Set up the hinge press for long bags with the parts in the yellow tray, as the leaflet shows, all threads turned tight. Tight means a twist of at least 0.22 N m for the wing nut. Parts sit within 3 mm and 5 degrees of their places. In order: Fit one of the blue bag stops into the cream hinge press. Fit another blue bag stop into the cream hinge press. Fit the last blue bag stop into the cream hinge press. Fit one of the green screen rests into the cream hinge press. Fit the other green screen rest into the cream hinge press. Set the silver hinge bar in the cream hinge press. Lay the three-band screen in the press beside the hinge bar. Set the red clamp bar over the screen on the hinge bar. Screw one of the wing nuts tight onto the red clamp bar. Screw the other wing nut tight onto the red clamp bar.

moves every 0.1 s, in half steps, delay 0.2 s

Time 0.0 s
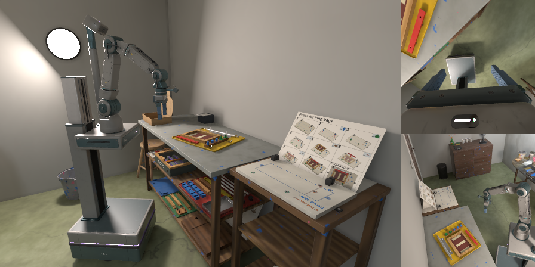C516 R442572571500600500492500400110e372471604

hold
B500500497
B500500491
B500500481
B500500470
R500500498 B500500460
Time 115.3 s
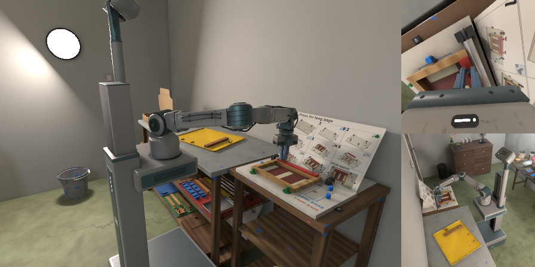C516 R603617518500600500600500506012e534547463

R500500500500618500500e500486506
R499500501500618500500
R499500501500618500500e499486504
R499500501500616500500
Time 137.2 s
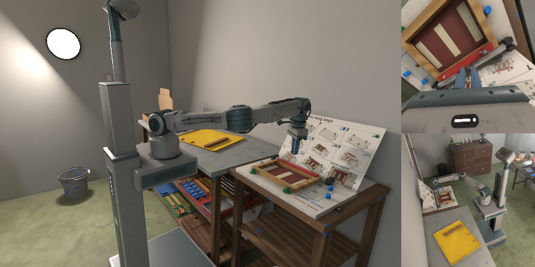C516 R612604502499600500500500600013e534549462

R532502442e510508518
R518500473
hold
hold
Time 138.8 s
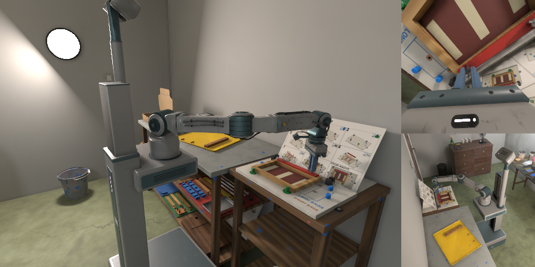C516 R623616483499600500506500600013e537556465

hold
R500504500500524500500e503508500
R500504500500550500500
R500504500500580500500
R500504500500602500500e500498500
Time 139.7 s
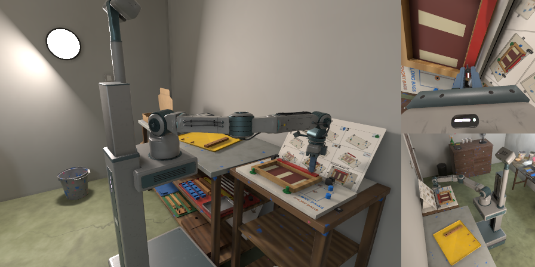C516 R623616483499600500571500570013e537556465

R500504500500618500500
R499504501500620500500e497498497
R499504501500620500500
R499504501501618501500e499502499
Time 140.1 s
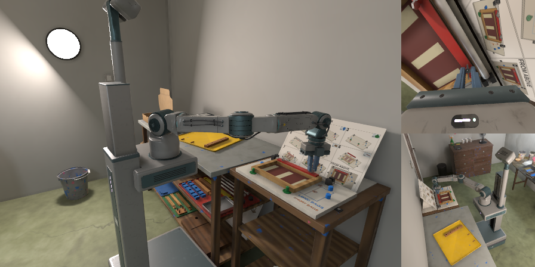C516 R623616483500600500600500494013e537555465

R499504501500618500500
R499504501500618500500
R499504501500618500500e499498499
R499504501501618501500
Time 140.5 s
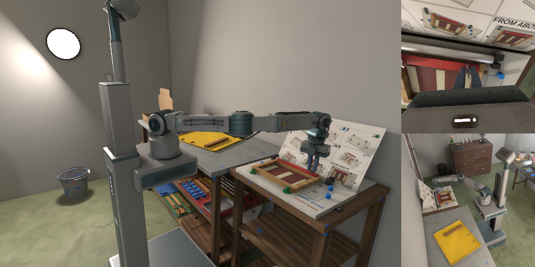C516 R623616483500600501561500421013e536555465

R499504501501618501500
R499504501500618500500e500496500
R499504501500618500500
R499504501500618500500e501498501
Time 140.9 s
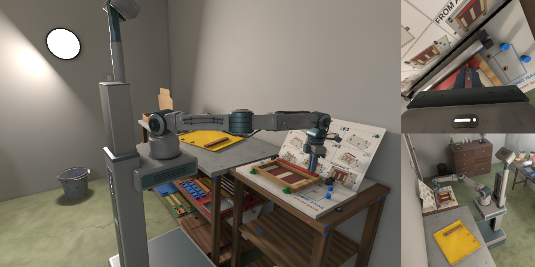C516 R623616483500600501481501402013e536553465

R499504501500618500500
R499504501501618501500
R499504501501618501500e502498504
R499504501500618500500
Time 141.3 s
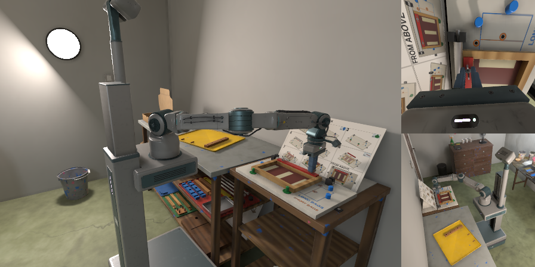C516 R623617483500600500414500448013e536552465

R499504501500618500500e501500501
R499504501500618500500
R499504501500620500500
R500504500500612500500e500496503
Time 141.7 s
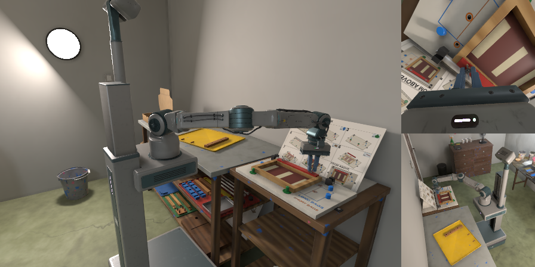C516 R623617483500600500405500530013e537551466

R499504501500572500500
hold
hold
hold
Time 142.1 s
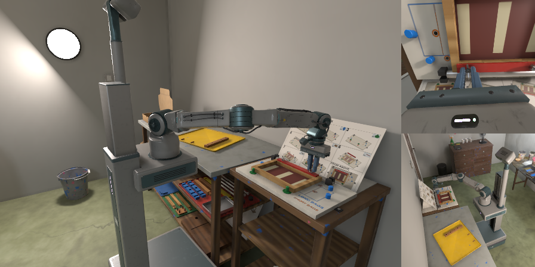C516 R623617483500600500448500585013e537550467

R499504501500492500534
R499504501500478500500
R499504501500448500500
R500500500500420500500
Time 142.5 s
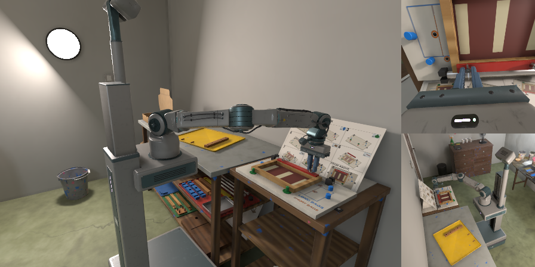C516 R623617483500600500446500584030e537549467

R500498500500400500500e500508497
R500500500500390500500
R499502499500386500500e500510494
R499500499500384500500
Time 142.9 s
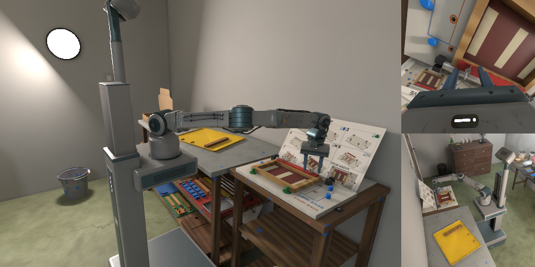C516 R623617483500600500408500540047e536550466

R500500500500384500500e500508497
R500498500500384500500
R500500500500386500500e501510499
R500500500500386500500
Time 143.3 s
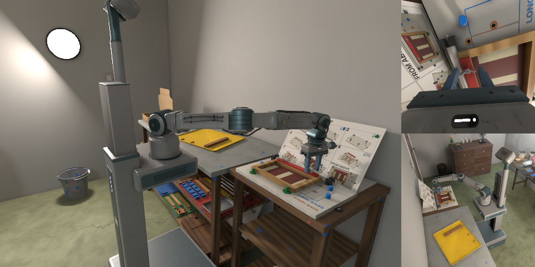C516 R623617483500600501409501458047e536552465

R500500500500384500500e503510500
R500498500499384499500
R500500500499386499500e500508497
R500500500500386500500
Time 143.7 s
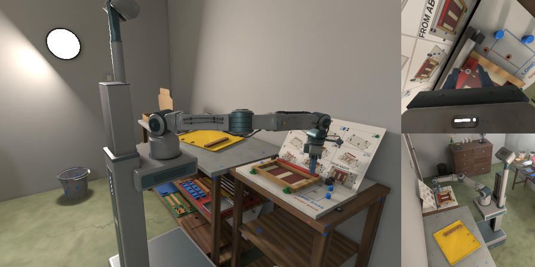C516 R623617483500600501470501405047e536553465

R500502500499384501500e503510503
R499500501499384501500
R500500503500384500500
R500500500500386500500e500506500
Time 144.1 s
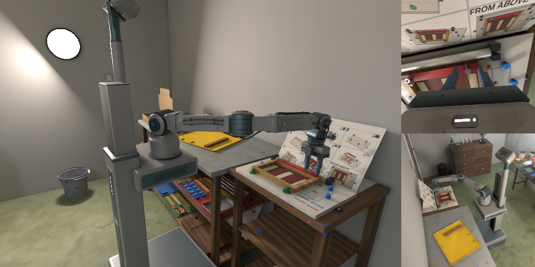C516 R623617483500600501550501413047e536555465

R500500500500386500500
R500500500500386500500e499508499
R500498500500384500500
R499500499500384500500
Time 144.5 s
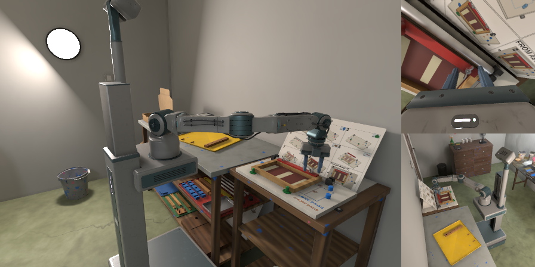C516 R623617483499600501598501478047e537556465

R500500500500384500500e500506500
R500500500500386500500
R500500500500386500500
R500498500500384500500e499504499
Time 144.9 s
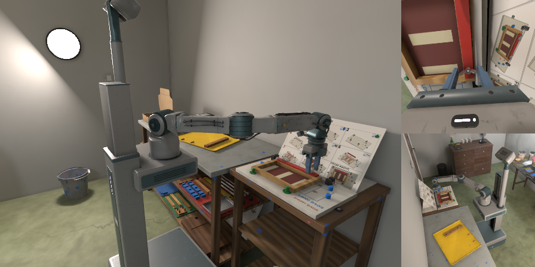C516 R622617483499600500581501558047e537556465

R500500500500384500500
R500502500500392500500
R500500500500432500500
R500498500500474500500
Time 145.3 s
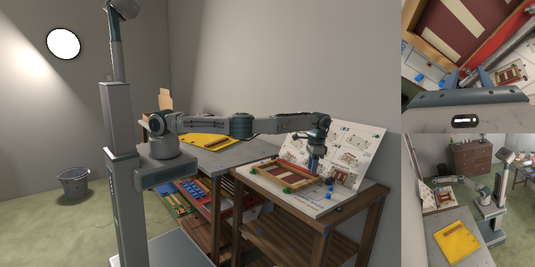C516 R623617483499600500512500599047e537557465

R500500500
hold
hold
hold
R500500500500506500460
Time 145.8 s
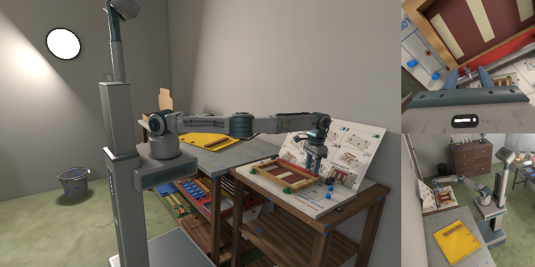C516 R622617483499600500492500600047e537557465

R500500500500516500460e499508499
R500500500500542500471
R500500500500568500500
R500500500500594500500e497496500
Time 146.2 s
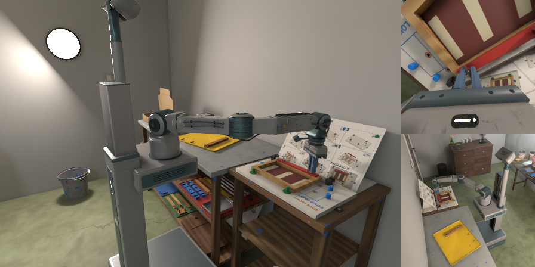C516 R623617483499600500500500600012e537557465

R500500500500608500500
R500500500500616500500e500502500
R500500500500618500500
R500500500500618500500
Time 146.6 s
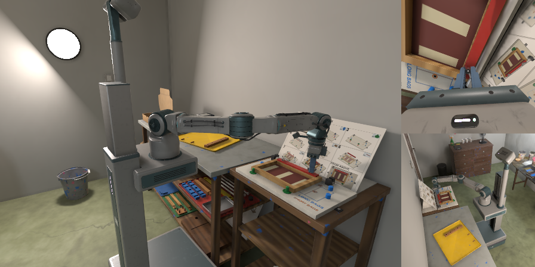C516 R623617483499600500564501577012e537557465

R500500500500616500500e500496500
R500500500500616500500
R500500500500618500500e497500497
R500500500500618500500
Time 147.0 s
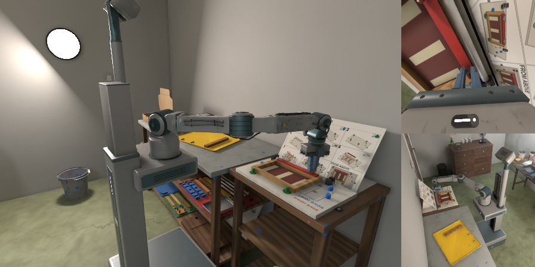C516 R623617483499600501600501503012e537556465

R500500500500618500500e499496499
R499500501500618500500
R499500501500616500500e497496497
R499500501500616500500
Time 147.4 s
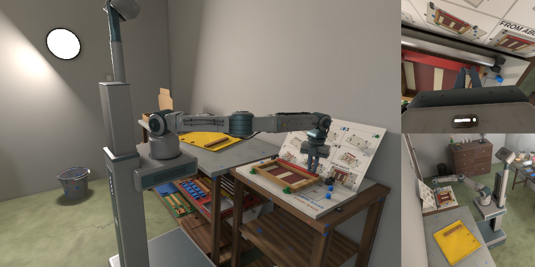C516 R623617483500600501568501427012e537555465

R499500501500618500500e499496499
R499500501500618500500
R499500501500616500500e500498500
R499500501500616500500
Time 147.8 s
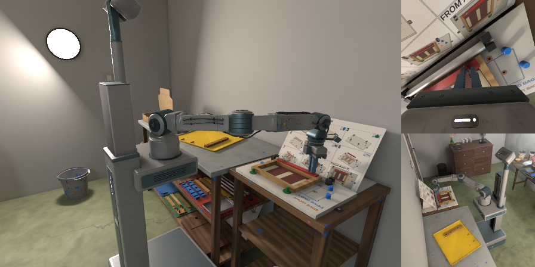C516 R623617483500600501490501400012e536554465

R499500501500618500500
R499500501500618500500e503496503
R499500501500618500500
R500500500500618500500
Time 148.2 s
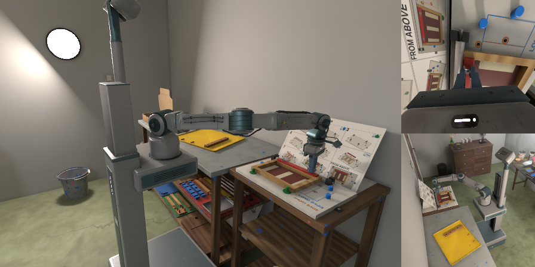C516 R623617483500600500419500441012e536552465

R500500500500616500500e499492504
R500500500500616500500
R500500500500618500500e499498501
R500500500500618500500
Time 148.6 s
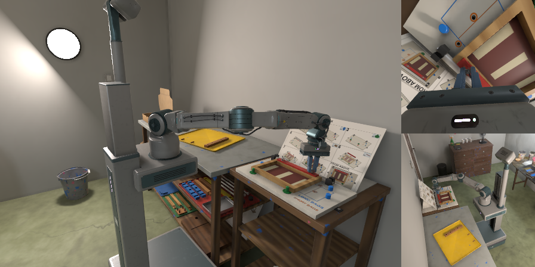C516 R623617483500600500402500521012e537551466

R500500500500610500500
R500500500500570500500
hold
R500500500499504499500
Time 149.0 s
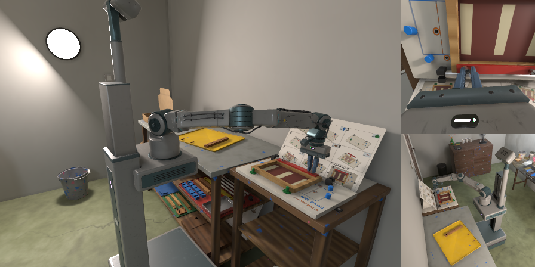C516 R623617483499600500447500585012e537550467

hold
hold
R500500500500492500535
R500500500500478500500e500508497
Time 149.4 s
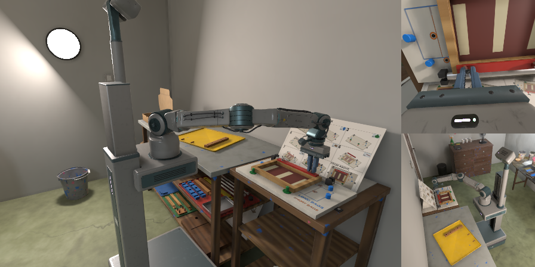C516 R623617483500600500451500587012e537549467

R500500500500448500500
R500500500500420500500
R500500500500398500500e498508496
R500500500500390500500
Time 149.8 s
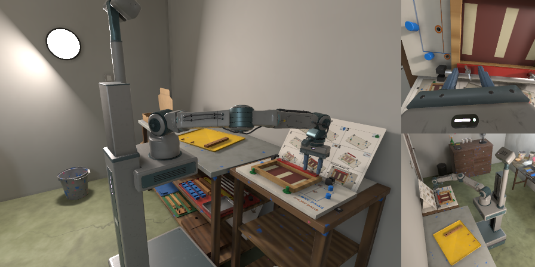C516 R623618483500600500430500571047e537550467

R500502500500386500500e500512494
R500498500500384500500
R499500501500384500500
R500500500500386500500e500508497
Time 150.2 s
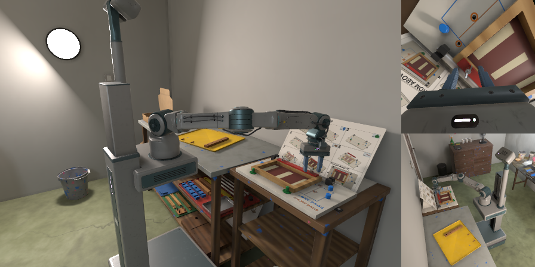C516 R623618483500600500400500500047e536551466

R500500500500386500500
R500500500500384500500e504512498
R500498500500384500500
R500500500500384500500
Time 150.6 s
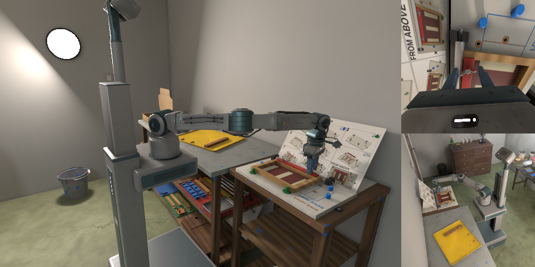C516 R623618483500600500433501426047e536553465

R500500500500384500500e500506500
R499500501499386501500
R500500500499386501500e499510501
R500498500500384500500
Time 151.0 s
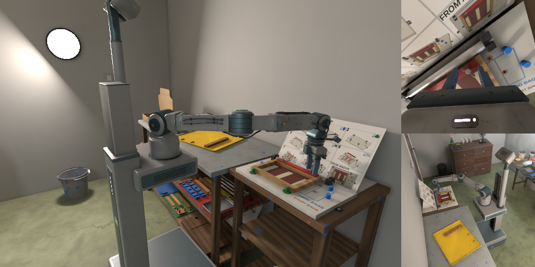C516 R622618483500600501510501401047e536554465

R500500500500384500500
R500500500500384500500e501506501
R499500501500384500500
R500502500500386500500e499508499
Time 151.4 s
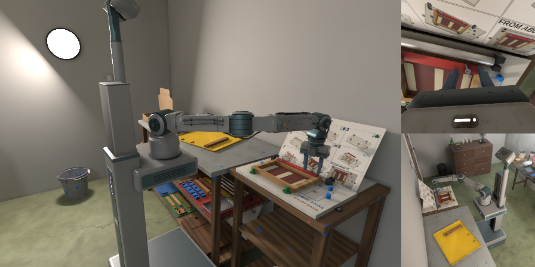C516 R623617483499600501580501441047e536555465

R500500500500386500500
R500500500500384500500e500506500
R500498500500384500500
R499498499500386500500e501508499
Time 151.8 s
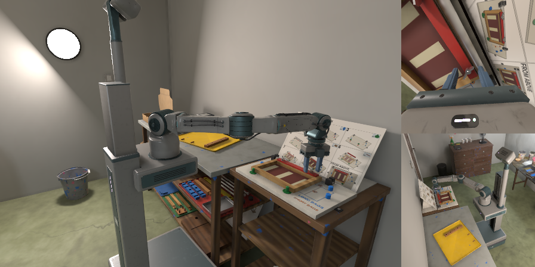C516 R622618483499600501598501520047e537556465

R500498500500386500500
R500502500500384500500
R500502500500384500500e500500500
R500500500500392500500
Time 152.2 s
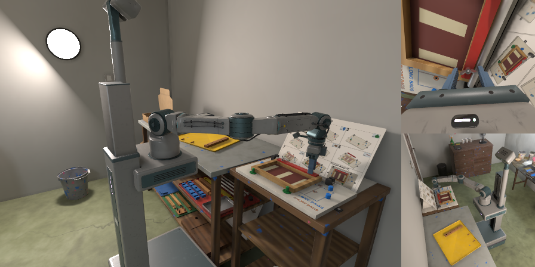C516 R622617483499600500552501586047e537557465

R500500500500432500500
R500498500500474500500
hold
hold
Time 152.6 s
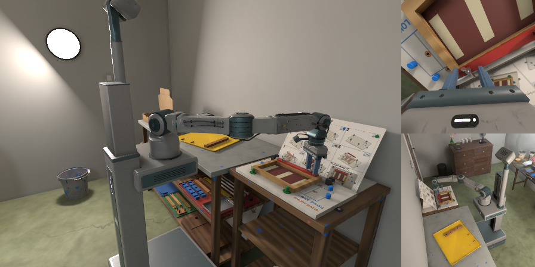C516 R622618483499600500493500600047e537557465

R500500500500506500460
R500500500500516500460e499510499
R500500500501540499464
R500500500500568500500
